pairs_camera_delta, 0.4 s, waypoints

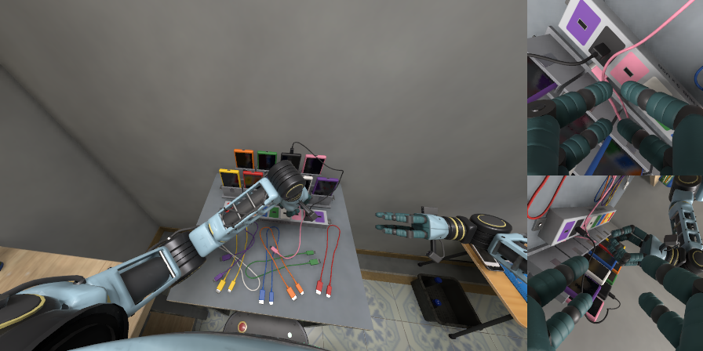R 350 137 509, -95 -2 30, -30 -11 -95, 42, tips 19 -29 131, 19 29 131, -19 29 131, -19 -29 131. L 110 97 593, 27 40 88, -77 64 -6, 6, tips 19 12 130, 19 -10 129, -19 -10 129, -19 10 129. Base. Camera 620, 0 -67 -75

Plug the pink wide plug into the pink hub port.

R: position x=+0 y=+0 z=+0 index index_x=+0 index_y=+0 index_z=+0 middle middle_x=+0 middle_y=+0 middle_z=+0 ring ring_x=+0 ring_y=-1 ring_z=+0 | L: position x=+7 y=+1 z=+20 rotation rx=-8.5 ry=+7.2 rz=-21.1 grip=+8 thumb thumb_x=+0 thumb_y=+3 thumb_z=+2 index index_x=+0 index_y=-6 index_z=+2 middle middle_x=+0 middle_y=-6 middle_z=+2 ring ring_x=+0 ring_y=+5 ring_z=+2
